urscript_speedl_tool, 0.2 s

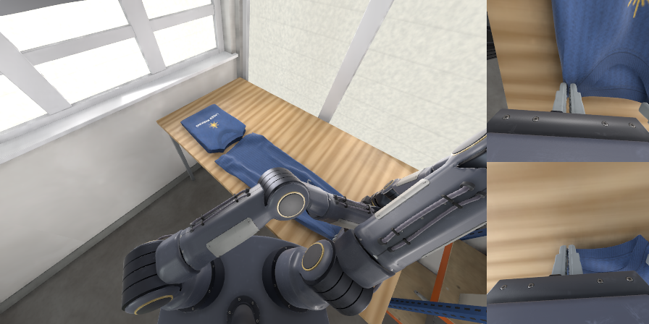R 488 707 229, 1 100 1, -70 1 -72, 3. L 361 707 139, 0 100 0, 70 0 71, 4. Base. Head 0 54. Camera 754, 0 81 58, 100 0 0

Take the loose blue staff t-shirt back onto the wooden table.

speedl(in_tool([0.000, 0.000, 0.000, 0.00, 0.00, 0.00]), a=5) # right
rq_move(243) # right
speedl(in_tool([0.000, 0.000, 0.000, 0.00, 0.00, 0.00]), a=5) # left
rq_move(251) # left
set_base([-0.013, -0.013, 0.00])
set_head([0.00, 0.00])
